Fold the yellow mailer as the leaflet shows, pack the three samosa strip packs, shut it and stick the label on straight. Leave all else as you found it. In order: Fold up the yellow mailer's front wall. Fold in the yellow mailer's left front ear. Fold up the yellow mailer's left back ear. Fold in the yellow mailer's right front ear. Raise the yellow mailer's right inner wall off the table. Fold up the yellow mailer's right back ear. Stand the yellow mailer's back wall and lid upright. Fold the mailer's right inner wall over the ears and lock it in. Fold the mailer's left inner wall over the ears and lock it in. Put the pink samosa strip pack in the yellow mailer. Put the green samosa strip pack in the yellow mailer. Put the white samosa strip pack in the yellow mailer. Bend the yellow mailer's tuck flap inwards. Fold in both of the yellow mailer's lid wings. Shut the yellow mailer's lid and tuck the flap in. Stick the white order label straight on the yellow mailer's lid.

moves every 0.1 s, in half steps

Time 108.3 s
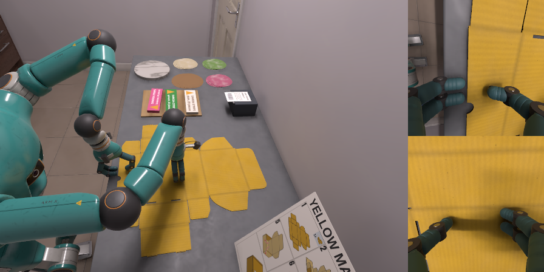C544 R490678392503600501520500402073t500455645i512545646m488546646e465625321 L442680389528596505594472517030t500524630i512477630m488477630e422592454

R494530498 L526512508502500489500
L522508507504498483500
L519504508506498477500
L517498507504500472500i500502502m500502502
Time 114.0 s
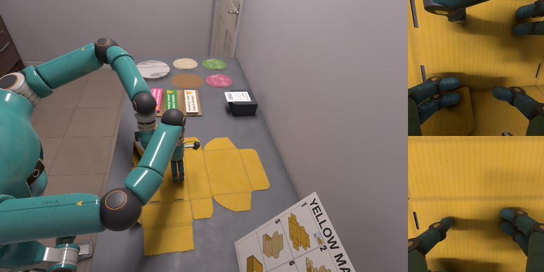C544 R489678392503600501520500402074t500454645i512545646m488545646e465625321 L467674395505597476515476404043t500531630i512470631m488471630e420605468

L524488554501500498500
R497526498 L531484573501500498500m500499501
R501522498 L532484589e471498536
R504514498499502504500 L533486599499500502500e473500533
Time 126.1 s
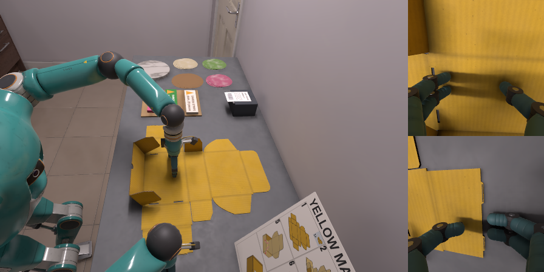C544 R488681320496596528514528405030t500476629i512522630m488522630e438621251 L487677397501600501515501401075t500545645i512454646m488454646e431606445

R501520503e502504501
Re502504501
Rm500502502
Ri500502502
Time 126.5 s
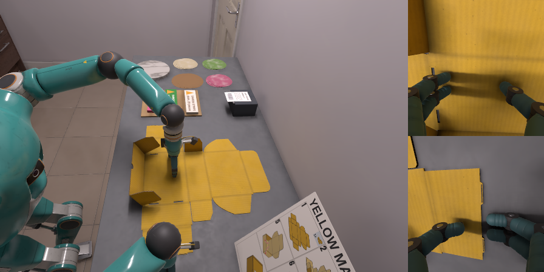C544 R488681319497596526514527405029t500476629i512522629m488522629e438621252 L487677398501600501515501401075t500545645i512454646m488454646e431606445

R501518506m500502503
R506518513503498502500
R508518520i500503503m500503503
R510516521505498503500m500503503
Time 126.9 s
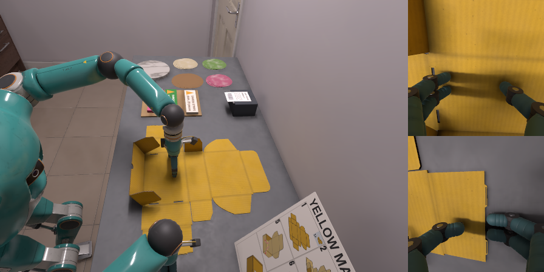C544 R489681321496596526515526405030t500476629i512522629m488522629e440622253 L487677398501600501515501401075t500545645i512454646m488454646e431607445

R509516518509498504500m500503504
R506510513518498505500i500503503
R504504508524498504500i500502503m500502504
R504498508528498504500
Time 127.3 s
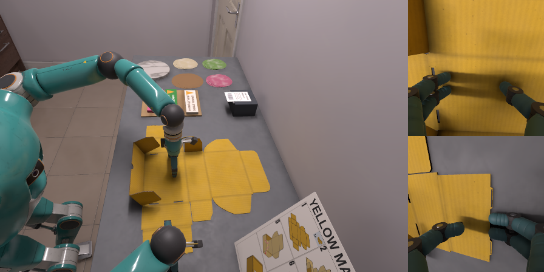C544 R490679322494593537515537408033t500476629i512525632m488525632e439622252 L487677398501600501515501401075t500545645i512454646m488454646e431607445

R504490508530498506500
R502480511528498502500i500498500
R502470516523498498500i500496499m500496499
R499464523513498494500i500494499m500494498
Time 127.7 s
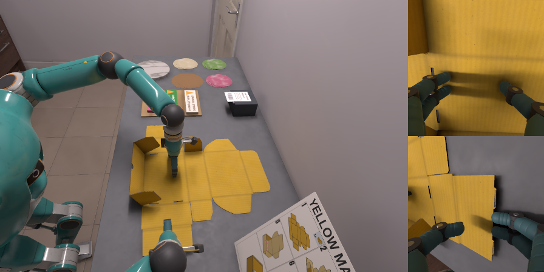C544 R490674323494586551515551415037t500476629i512529633m488529634e435621249 L487677397501600501515501401075t500545645i512453646m488453646e431606445

R497464529504500493500i500492498m500492497
R495466540501500491500i500491497m500491496
R495470547501498491500i500491497m500491497
R492476555501498491500i500491497m500491497
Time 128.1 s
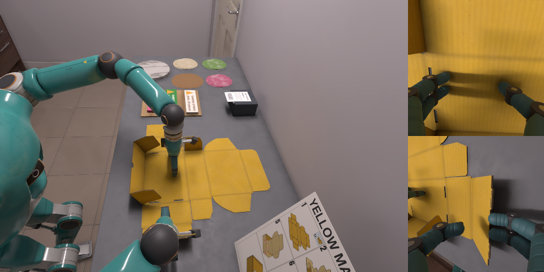C544 R489666329500587550519549415031t500476629i512523630m488523629e435618249 L488677398501600501515501401074t500543645i512453646m488451646e431606445

R491484561503500492500m500493500
R490496565503500495500
R491508561i500501502m500501505
R491524547496500499500i500504503m500505506
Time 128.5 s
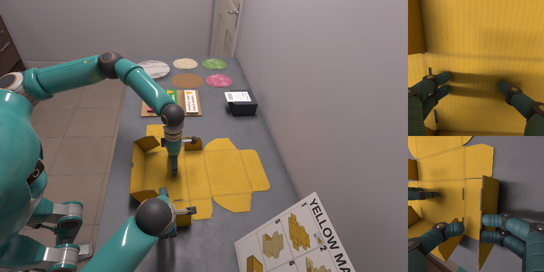C544 R487664341503586550521549415024t500476629i512517629m488516628e439620253 L488677398501600501515501401074t500543645i512453646m488451646e431606445

R497536527489502498500i500506503m500508507
R503534499489502498500i500505501m500506503 L498524499
R507536471494502498500m500505502e488496489
R511534455500500500500e476488479
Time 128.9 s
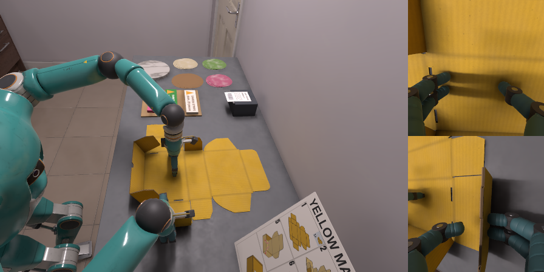C544 R487671338505589545521543412031t500476629i512523630m488523632e441621254 L488677398501600501515501401074t500543645i512453646m488451646e431606445

R513530448506500502500m500501499e468494472
R511524455506500502500m500499498e474498478
R509518465504498501500
R505510482
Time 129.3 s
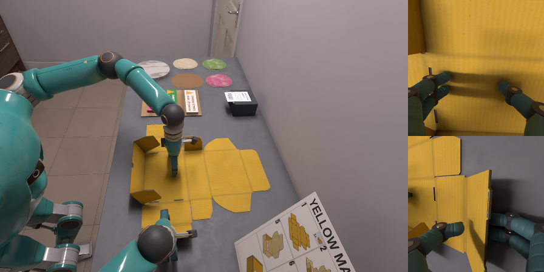C544 R489676330504587548521547414031t500476629i512523631m488523631e435620249 L488677398501600501515501401074t500543645i512453646m488451646e431607445

hold
R503502499
hold
Rt500504500i500496500m500496500
Rt500505500i500495500m500495500
Ri500495500m500495500
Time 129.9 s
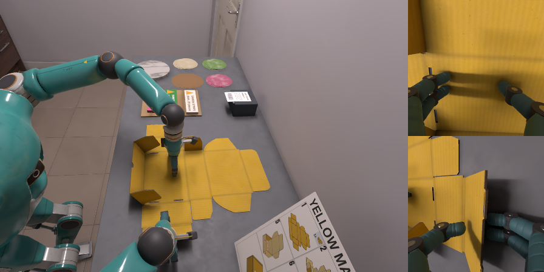C544 R489676329504587548521546414025t500478629i512520631m488520631e435620249 L488677398501600501515501401074t500543645i512453646m488451646e431607445

Rt500503500i500495500m500495500
Rt500502500i500495500m500495500
Rt500503500i500495500m500495500
Rt500503500i500495500m500495500
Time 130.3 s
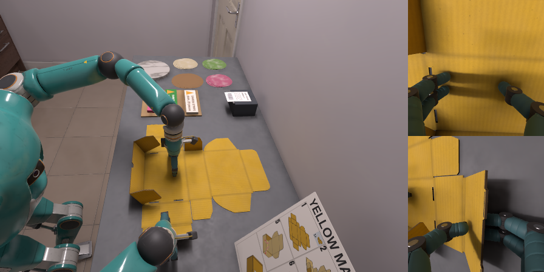C544 R489676330504587548521546414016t500482629i512515631m488515631e435620249 L488677398501600501515501401074t500543645i512453646m488451646e431607445

Rt500504500i500495500m500495500
Rt500504500i500495500m500495500
Rt500504500i500495500m500495500
Rt500504500i500495500m500495500
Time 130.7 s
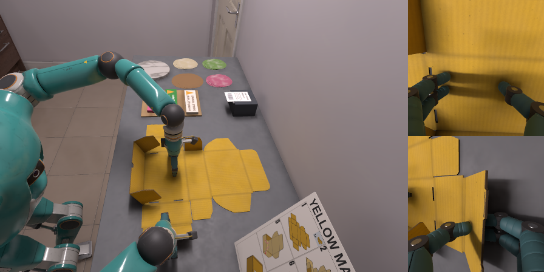C544 R489676330504587548521546414006t500486630i512509631m488509631e435620249 L488677398501600501515501401074t500543645i512453646m488451646e431607445

Rt500504500i500495500m500495500
Rt500502498i500498498m500499499
Rt500507494i500494495m500496496
Rt500512490i500490492m500492493
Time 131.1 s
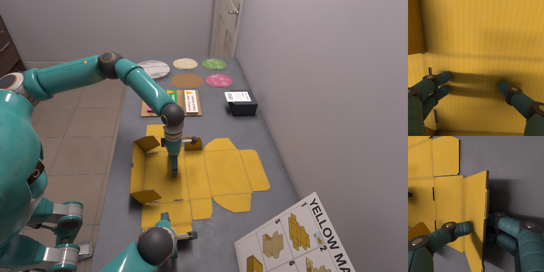C544 R489676330504587548521547414003t500487629i512508631m488506630e435620249 L488677398501600501515501401074t500543645i512453646m488451646e431607445

Rt500513491i500489493m500491494
R503502499t500514491i500488493m500491495
R501494503496502499500
R499486509487502498500i500489494m500492496
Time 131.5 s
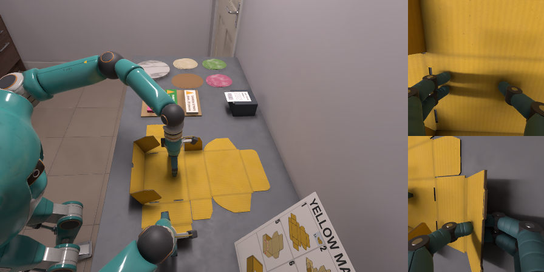C544 R489675331505588548520546414000t500488629i512506630m488504629e435620249 L488677398501600501515501401074t500543645i512453646m488451646e431607445

R498476518479504498500
R496466524473504497500
R494458530467504495500t500515490i500490494m500492496
R493456539464506493500
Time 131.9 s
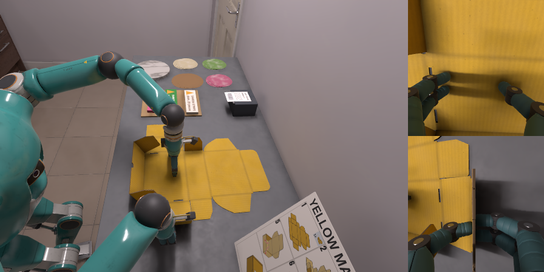C544 R488669334507594533519532407000t500489629i512505629m488504629e442619256 L487677398501600501515501401074t500543645i512453646m488451646e431607445

R493456546461506493500
R492458552461506493500
R493462558463504494500
R491468564466504494500e550474605
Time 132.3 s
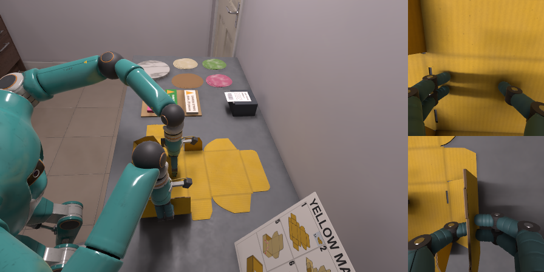C544 R487659344513599501515499401000t500490630i512505630m488506629e455617275 L487677398501600501515501401074t500543645i512453646m488451646e431607445

R491476568473504494500e536462598
R490486565481502497500e522454589
R492494555487502498500e512456573
R493498543491502499500e504466551
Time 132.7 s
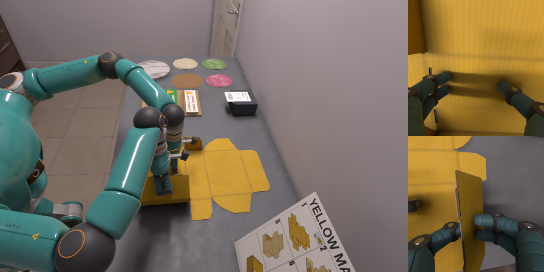C544 R485654356516597483513481403000t500489631i512506630m488507629e461607294 L487677398501600501515501401074t500543645i512453646m488451646e431606445

R497504527e501482527
hold
hold
hold
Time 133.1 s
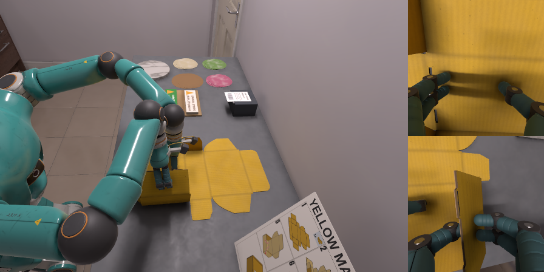C544 R484653359516597481512479403000t500489631i512506630m488507629e461605297 L487677398501600501515501401074t500543645i512454646m488451646e431606445

R500512493506500502500t500508494i500494497m500494498
R501514481511500502500t500499500i500499500m500499500
R502516472513500502500t500499500i500501500m500501500
R503514471513498502500t500498499i500503500m500503500
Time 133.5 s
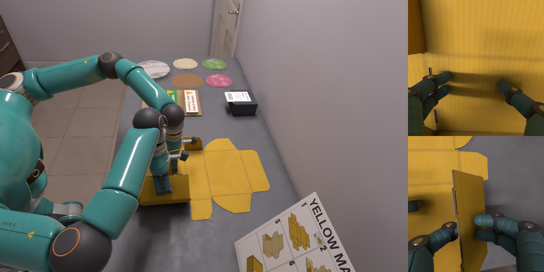C544 R485655354516598488513486402004t500486632i512506630m488508629e460606291 L487677398501600501515501401074t500543645i512454646m488451646e431606445

R503510471515498503500t500497499i500505500m500504500
R504508472517498504500t500493499i500510500m500509501
R506504473521498504500t500487500i500519500m500516501
R506502477524498504500t500485500i500519500m500517501
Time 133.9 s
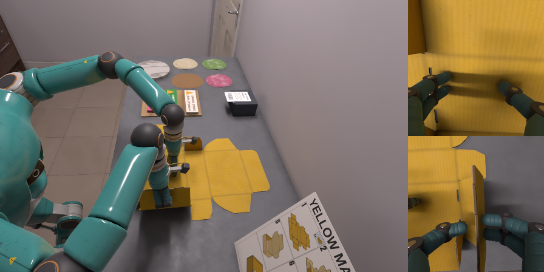C544 R485656349514599502514500401026t500477631i512520630m488520630e456608279 L487677398501600501515501401074t500543645i512454646m488451646e431606445

R511500481526496505500i500514501m500514501
R524500485525496509500
R556506492518498517500
R587510500511500524500m500501500
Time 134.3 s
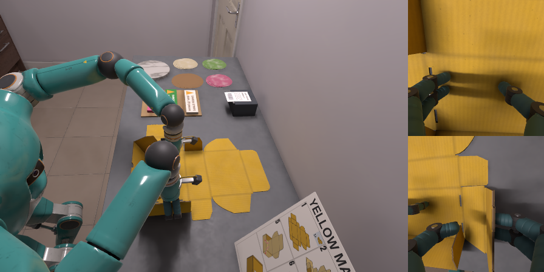C544 R493656346504598517515517403044t500469630i512530631m488530631e453611272 L487677398501600501515501401074t500543645i512454646m488451646e431606445

R596512504508500524500t500500499
R590512502504500522500
R581524501506500521500
R565544503508500517500
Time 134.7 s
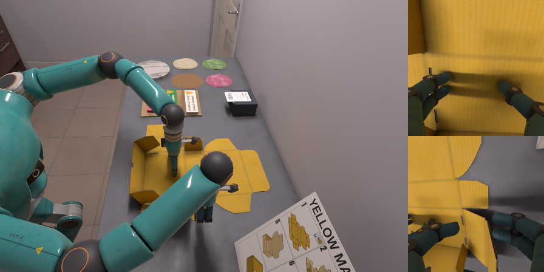C544 R511660347487596523512525404044t500469629i512530631m488530631e461616287 L487677398501600501515501401074t500543645i512454646m488451646e431606445

R547568502509502511500
R524582504509502504500
R508580503507502500500
R501562506
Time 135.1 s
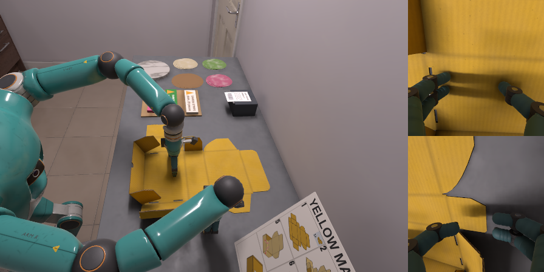C544 R515675348483594529510530405044t500469629i512530631m488530631e463625292 L487677398501600501515501401074t500543645i512454646m488451646e431606445

R502542508e499512497
R502534508500500500500
R502522504
R502520501
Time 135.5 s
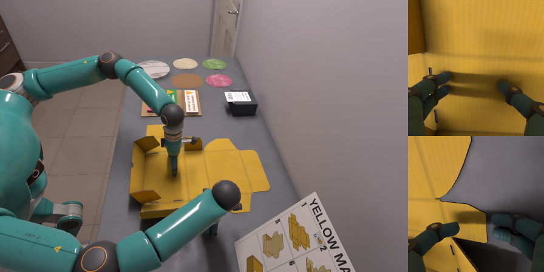C544 R515680349485595529510531405043t500469629i512528628m488530630e463627291 L487677398501600501515501401074t500543645i512454646m488451646e431607445

Ri500503503
hold
Ri500504504
R502518508i500505505
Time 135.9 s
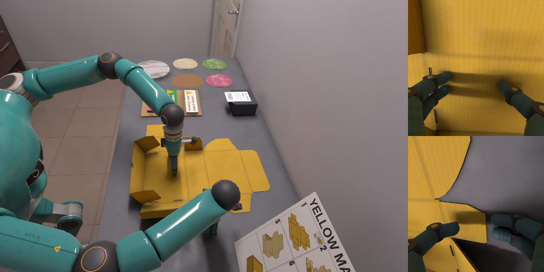C544 R515680349485595528510530405043t500469629i512528628m488529630e463627291 L487677398501600501515501401074t500543645i512454646m488451646e431607445

R503518517503498502500m500501501
R504518522507498504500i500505506 L498522499
R503518521508498506500i500505506
R502516516511500505500
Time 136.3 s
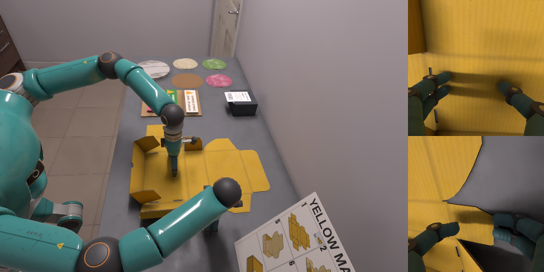C544 R516680352485594531510533406045t500469629i512530629m488531631e463627294 L487677398501600501515501401074t500543645i512454646m488451646e431607445

R501512510516500506500i500505506
R501504510520500506500i500504506
R501494510523500506500
R498484513521500504500m500497499
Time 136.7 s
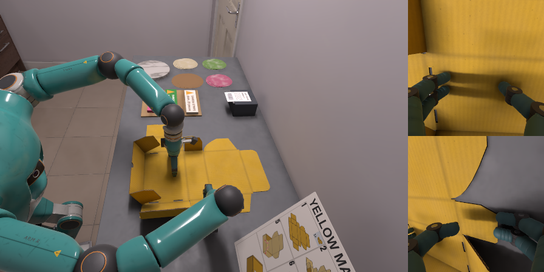C544 R516678353484590541508543410048t500469629i512535633m488532631e463628290 L487677398501600501515501401074t500543645i512454646m488451646e431607445

R498476518514500504500i500498502
R497468522i500494500
R496464528502498501500i500490498
R493468543496498499500i500486498
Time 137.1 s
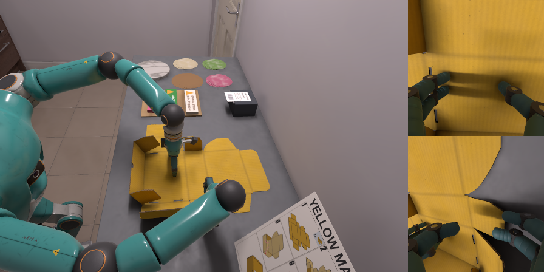C544 R516670356483588544507546411052t500469629i512545635m488530631e463626291 L487677398501600501515501401074t500543645i512453646m488450646e431607445

R491472561488496499500i500482497
R487482573484496499500i500478496
R491494568479498498500i500491496 Lt500503501i500502501m500506501
R492508559478498497500i500500498
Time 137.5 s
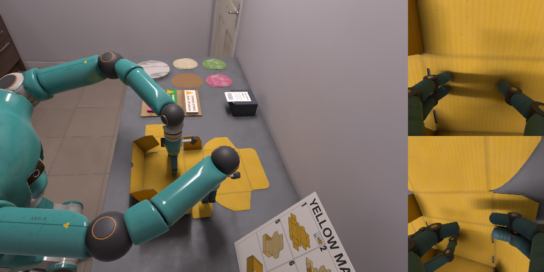C544 R513667371483593532510533406042t500469629i512526631m488530631e465622304 L487677398501600501515501401073t500543645i512454646m488450646e431607445

R494522556478498497500i500504499
R494534552485498497500 Lt500503500m500505500
R496544545
R498546532498500499500
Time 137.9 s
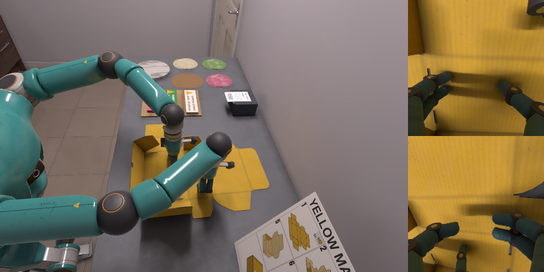C544 R512674380484596523511525404044t500469629i512530631m488530631e465623318 L487677398501600501515501401073t500543645i512454646m488451646e431606445

R500540522
R501528513
R501514506 L501522498
hold
hold
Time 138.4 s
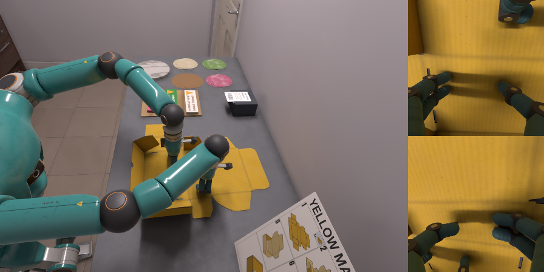C544 R511680383485596522511524404044t500469629i512530630m488530631e465626320 L487677398501600501515501401073t500542645i512454646m488452646e431607445

hold
R510494492
R520482484
R534460474502500501500
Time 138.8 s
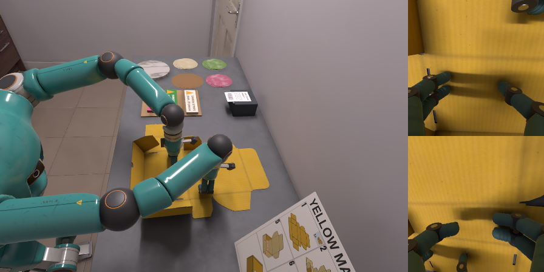C544 R514677381485596523511525404044t500469629i512530630m488530631e465625321 L487677398501600501515501401073t500542645i512454646m488452646e431607445

R546444463503500502500
R547446462
R535458466502498501500
R519478479e485482555
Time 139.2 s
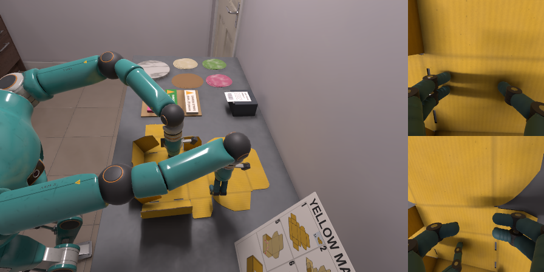C544 R522666373484595525512527405044t500469629i512530630m488530631e462618333 L487677398501600501515501401073t500542645i512454646m488452646e431607445

R508494491e493492522
hold
hold
hold
R502508489e511504447
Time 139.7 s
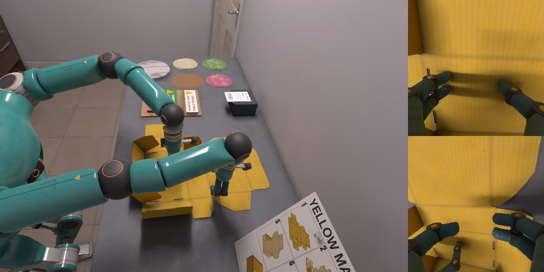C544 R522665373484596525512527404044t500469629i512530630m488530631e461617336 L487677398501600501515501401073t500542645i512454646m488452646e431606445

R500512478502500501500e518508411
R494522455e516514390 Le503506502
R489526437504502501500
R487532422
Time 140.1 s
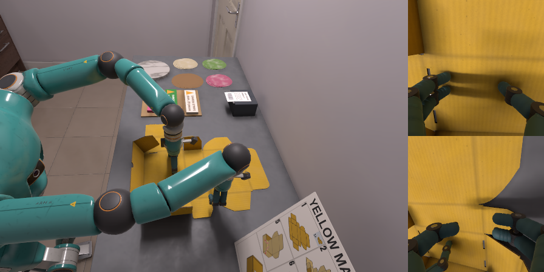C544 R521668364485595526512528405044t500469629i512530630m488530631e465620313 L487677398501600501515501401073t500543645i512454646m488452646e431606445

R483542417503500502500
R486540438505498503500
R494542469
R499538494
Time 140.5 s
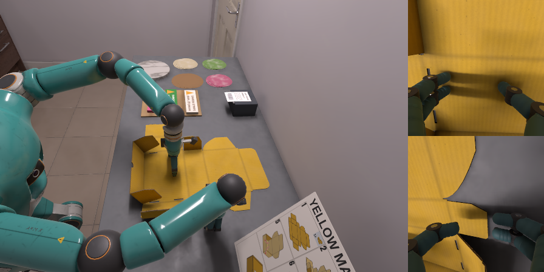C544 R517677351483594529512531406044t500469629i512530630m488530631e464625296 L487677398501600501515501401072t500542645i512454646m488452646e431606445

R501534506500500500500
R501526506
R502518504
Ri500502503
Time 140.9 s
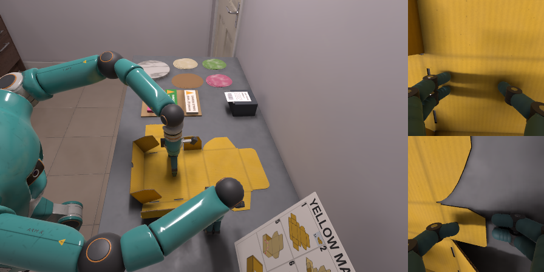C544 R517680351484595528511530405043t500469629i512528628m488529630e464626295 L487677398501600501515501401072t500542645i512454646m488452646e431606445

Rm500501500
Ri500503504
R502514508i500503505
R499514516i500504505m500501501 L501524498
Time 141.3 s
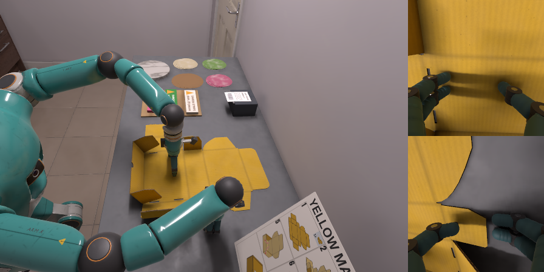C544 R517680351485595528511530405044t500469629i512529628m488530630e464626296 L487677398501600501515501401072t500542645i512454646m488452646e431606445

R499514523505500503500i500504505
R498516525507500504500i500504505
R498514521509498504500i500504505
R498510518514498504500
